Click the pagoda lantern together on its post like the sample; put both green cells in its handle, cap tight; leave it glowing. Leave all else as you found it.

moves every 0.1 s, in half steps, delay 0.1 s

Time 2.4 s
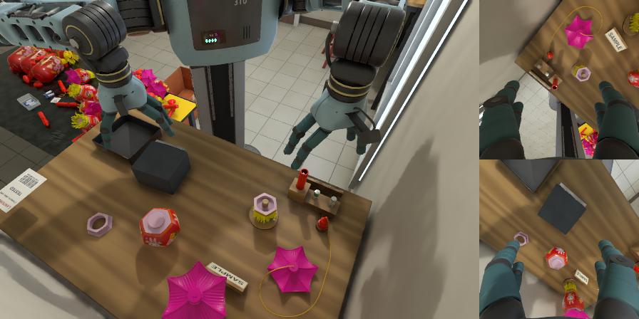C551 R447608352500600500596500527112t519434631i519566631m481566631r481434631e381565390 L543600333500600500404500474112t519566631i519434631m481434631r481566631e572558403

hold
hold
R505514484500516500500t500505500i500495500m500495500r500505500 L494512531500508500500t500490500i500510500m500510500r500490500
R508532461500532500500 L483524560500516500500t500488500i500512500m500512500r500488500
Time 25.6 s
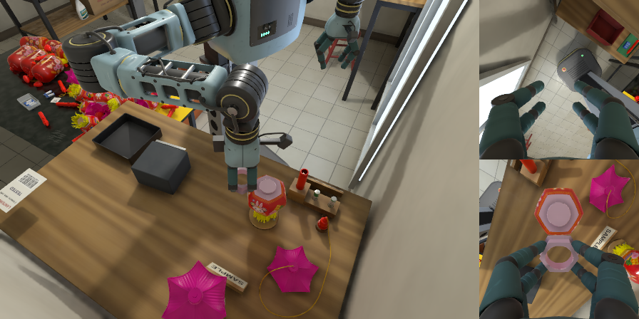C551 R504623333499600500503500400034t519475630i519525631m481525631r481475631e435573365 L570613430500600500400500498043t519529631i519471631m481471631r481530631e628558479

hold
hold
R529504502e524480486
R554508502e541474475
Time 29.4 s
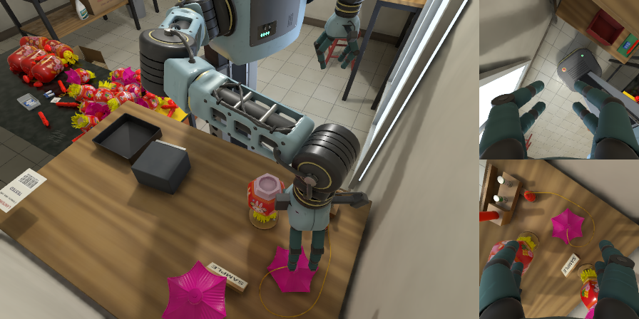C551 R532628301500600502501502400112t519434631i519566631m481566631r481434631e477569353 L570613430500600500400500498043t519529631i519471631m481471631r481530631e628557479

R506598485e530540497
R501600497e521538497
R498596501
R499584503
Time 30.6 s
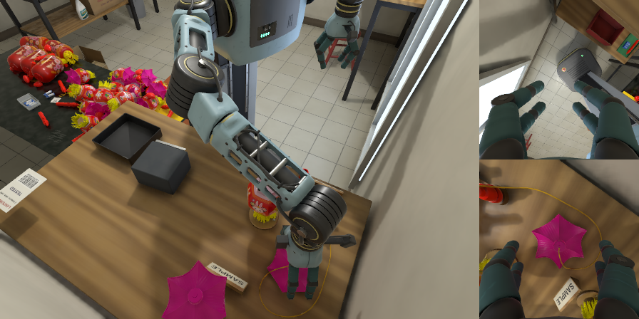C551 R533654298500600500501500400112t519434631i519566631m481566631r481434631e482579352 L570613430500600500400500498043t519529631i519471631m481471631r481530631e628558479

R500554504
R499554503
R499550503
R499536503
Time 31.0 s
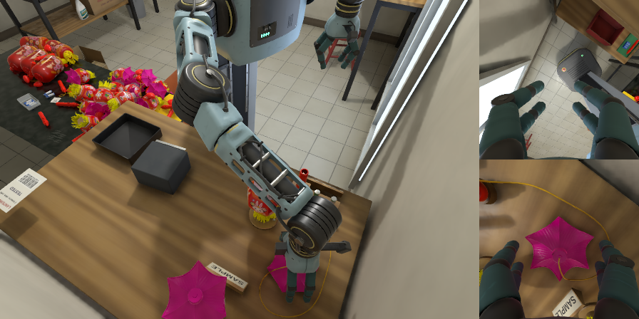C551 R533663298500600501502501400112t519434631i519566631m481566631r481434631e485584353 L570613430500600500400500498043t519529631i519471631m481471631r481530631e628558479

hold
R499506503
hold
hold
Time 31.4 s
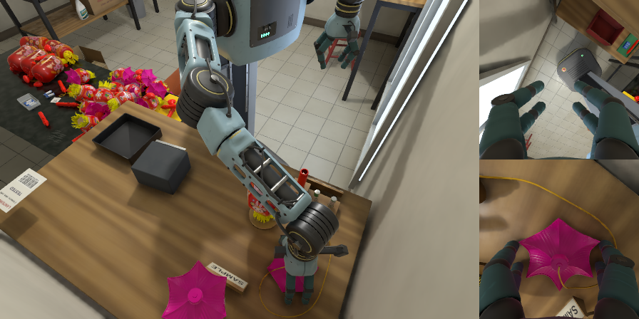C551 R533665298500600500502500400112t519434631i519566631m481566631r481434631e485586353 L570613430500600500400500498043t519529631i519471631m481471631r481530631e628558479

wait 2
R499496503t499506500i500495500m500495500r500506500
hold
Rt500506500i500495500m500495500r500505500
R499498503t500506500i500496500m500495500r500505500
Rt500506500i500496500m500495500r500505500
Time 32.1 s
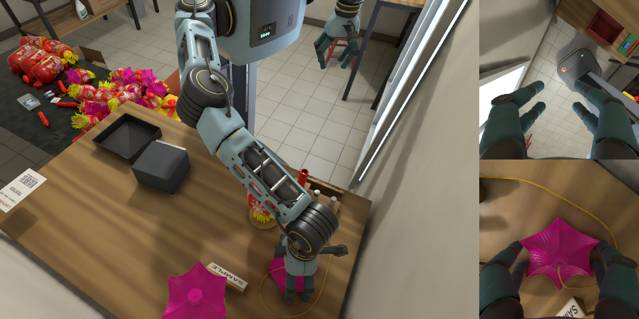C551 R533665298500600500502500400104t518441631i519561631m481561631r481440631e485586353 L570613430500600500400500498043t519529631i519471631m481471631r481530631e628558479

Rt500506500i500496500m500496500r500505500
Rt500506500i500496500m500496500r500505500
Rt500500501i500501500m500501500r500505500
Rt500504501i500495501m500494501r500505501
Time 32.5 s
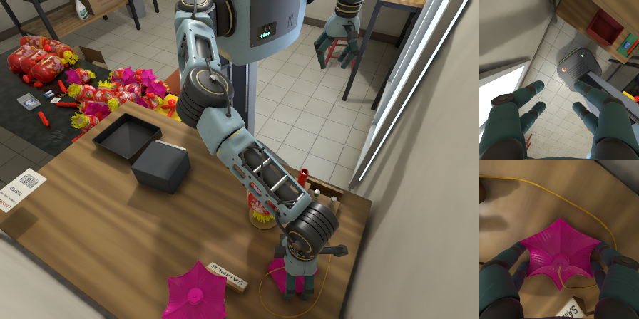C551 R533665298500600500502500400097t518446631i519559631m481558631r481445631e485586353 L570613430500600500400500498043t519529631i519471631m481471631r481530631e628558479

Rt500509501i500486503m500486502r500511502
Rt500513501i500479503m500479503r500517502
Ri500479503r500518502
Rt500512501m500480502
Ri500481502
hold
R499490503
R499466503
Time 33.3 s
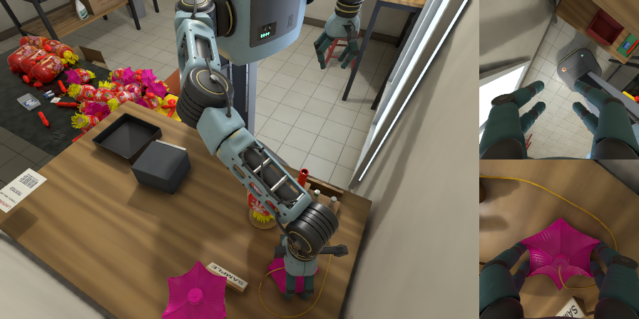C551 R533665298500600500502500400094t518447631i519557632m481556631r481446631e485586353 L570613430500600500400500498043t519529631i519471631m481471631r481530631e628558479

R499436503
R499408503e482452496
R498392505e483444498
R498384505
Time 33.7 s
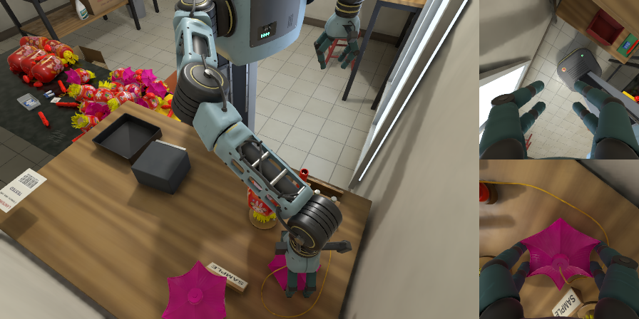C551 R533658298500600500502500400094t518447631i519557632m481556631r481446631e483582353 L570613429500600500400500498043t519529631i519471631m481471631r481530631e628558479

R498380505
R498380508
R494382515500498500500
R485392538500488500500
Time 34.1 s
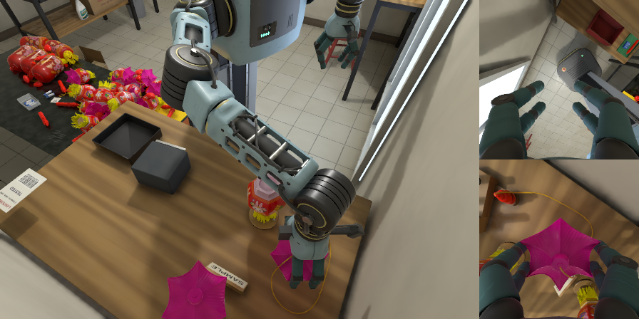C551 R533638298500600500502500400094t518447631i519557632m481556631r481446631e478571353 L570613430500600500400500498043t519529631i519471631m481471631r481530631e628558479

R474404565500474500500
R463430594501460502500e408460515
R452452616501450502500
R447472630501444502500
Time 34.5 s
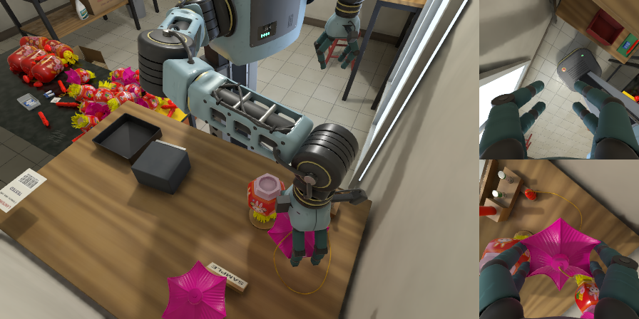C551 R529624308500600499516499401094t518447631i519557632m481556631r481446631e465565354 L570613430500600500400500498043t519529631i519471631m481471631r481530631e628558479

R447482635503444501500
R452488623503448501500
R460492605503456501500
R474494572503470501500
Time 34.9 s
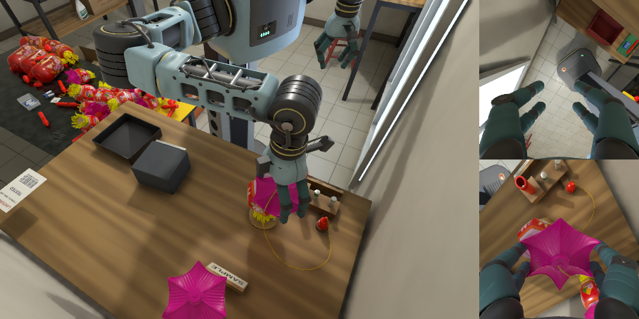C551 R521620327500600499543499410094t518447631i519557632m481556631r481446631e449566359 L570613430500600500400500498043t519529631i519471631m481471631r481530631e628558479

hold
hold
R498500508
hold
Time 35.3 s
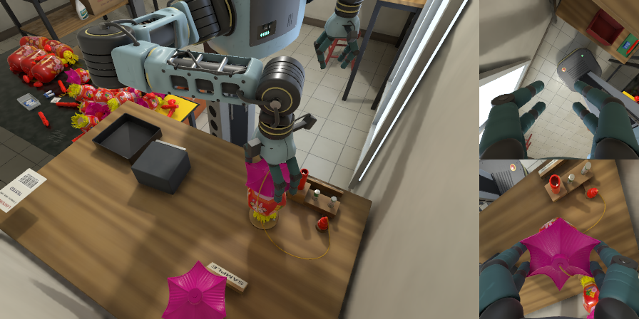C551 R518620333500600500552500414094t518447631i519557632m481556631r481446631e446567360 L570613430500600500400500498043t519529631i519471631m481471631r481530631e628558479

hold
R500516504501498502500t500514501i500479502m500479502r500520501
R500532504500498504500t500515501i500478502m500477502r500521501
R500542504i500477502
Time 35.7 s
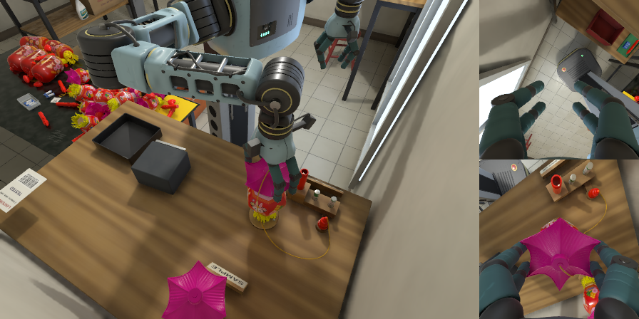C551 R518621333500600500552500415093t518447631i519557632m481556631r481446631e447568359 L570613430500600500400500498043t519529631i519471631m481471631r481530631e628558479

R499542503
R499536503
R499532503
R499530503e503500498
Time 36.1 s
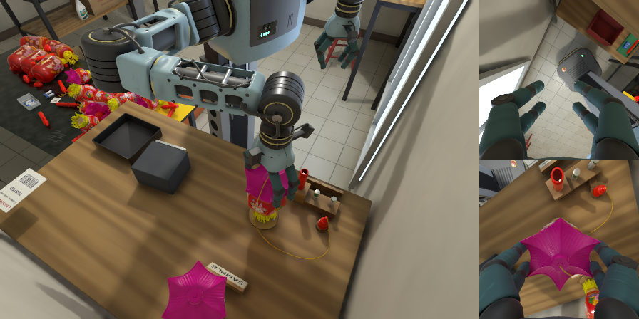C551 R518628333498600500553501415093t518447631i519557632m481556631r481447631e447569359 L570613429500600500400500498043t519529631i519471631m481471631r481530631e628558479

R499534503
hold
hold
R498522501501500502500
